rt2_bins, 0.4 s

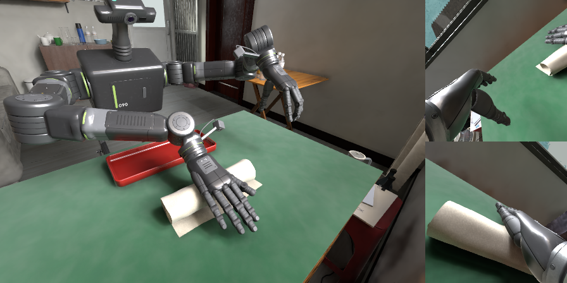R 742 16 -11, 31 11 -95, 95 -7 30, 27, tips 56 104 74, 26 138 103, 4 153 102, -18 145 97, -40 123 84. L 647 285 139, 9 0 -100, -100 0 -9, 95, tips 15 8 124, 21 -101 126, 4 -103 126, -13 -103 122, -28 -100 105. Base. Camera 961 -208 368, -67 53 -53, 60 80 3

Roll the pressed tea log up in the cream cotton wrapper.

0 175 126 126 120 121 131 179 128 128 128 128 129 127 128 128 128 128 128 128 128 128 128 128 128 128 128 128 128 3 128 128 128 128 128 128 128 128 128 128 128 128 128 128 128 128 128 128
